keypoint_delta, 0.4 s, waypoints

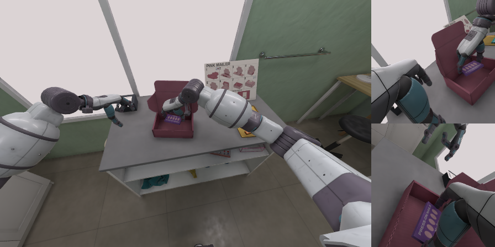R -73 538 520, 5 98 18, -96 0 27, 64, tips 20 0 153, 22 113 155, 9 56 79. L -311 459 458, 26 96 8, -36 17 -92, 59, tips 21 -4 154, 21 -112 155, 9 -54 93. Base. Head -8 49. Camera 635, 0 75 66, 100 0 0

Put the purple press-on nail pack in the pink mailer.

R499562501484500507513499499t502512501i501488501m500500500 L501500499498500497502498505t500500500i500500500m500500500 B500500500
